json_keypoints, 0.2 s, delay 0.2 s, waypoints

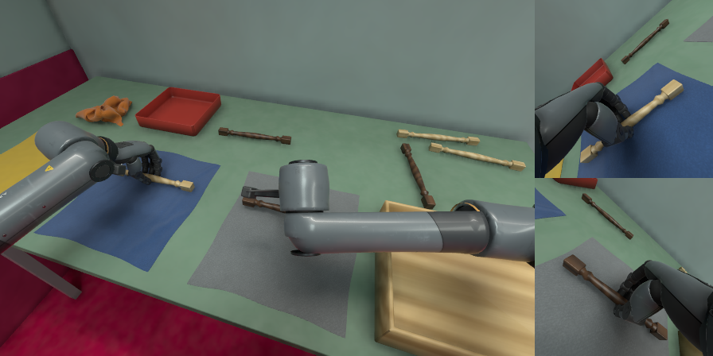R 487 -39 26, -1 0 -100, 98 -18 -1, 15, tips 17 29 124, 25 61 124, 6 61 125, -14 59 121. L 583 337 24, 7 -3 -100, -95 29 -8, 14, tips 17 -30 123, 25 -61 125, 6 -61 124, -14 -58 121. Base. Head 3 46. Camera 131 4 493, 70 3 -72, 5 -100 0
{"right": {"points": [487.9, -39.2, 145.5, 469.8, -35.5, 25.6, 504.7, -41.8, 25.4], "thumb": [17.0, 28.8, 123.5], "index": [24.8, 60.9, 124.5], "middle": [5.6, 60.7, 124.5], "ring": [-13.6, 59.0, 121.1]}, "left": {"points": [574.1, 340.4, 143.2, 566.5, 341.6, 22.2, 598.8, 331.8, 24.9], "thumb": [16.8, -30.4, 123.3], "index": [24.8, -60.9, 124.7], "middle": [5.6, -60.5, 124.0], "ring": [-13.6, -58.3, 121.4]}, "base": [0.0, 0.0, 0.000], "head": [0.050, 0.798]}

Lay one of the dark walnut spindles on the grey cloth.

{"right": {"points": [487.5, -38.7, 145.1, 476.4, -36.3, 25.2, 497.3, -40.1, 25.1], "thumb": [18.1, 43.0, 119.9], "index": [23.7, 53.6, 122.6], "middle": [5.6, 57.4, 123.3], "ring": [-13.0, 57.1, 121.3]}, "left": {"points": [573.1, 340.4, 141.0, 571.9, 339.7, 20.6, 591.7, 333.7, 22.2], "thumb": [18.0, -43.2, 120.2], "index": [24.8, -54.1, 123.2], "middle": [5.6, -58.1, 122.9], "ring": [-13.7, -56.6, 120.8]}, "base": [0.0, 0.0, 0.001]}
